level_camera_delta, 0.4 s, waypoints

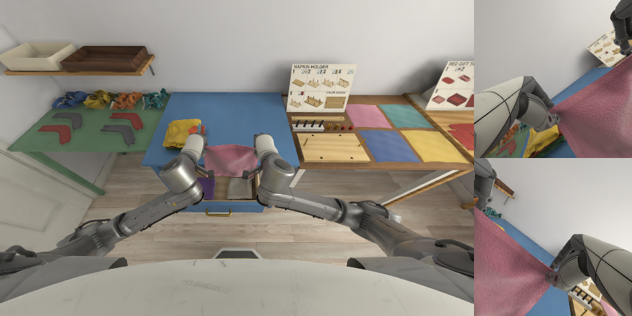R 80 507 414, -4 87 50, -8 -50 86, 0, tips 17 42 133, 18 58 134, 7 48 68, -11 47 60. L -131 507 415, 4 87 50, -8 50 -86, 0, tips 17 -43 134, 17 -59 135, 7 -48 67, -11 -47 60. Base. Head 0 54. Camera 1500, 0 81 58, 100 0 0

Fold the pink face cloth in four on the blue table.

R500524524500500500500t501513495i502487494m500499500r500500500 L500523524500500500500t501484494i503517493r500500500 B500500500
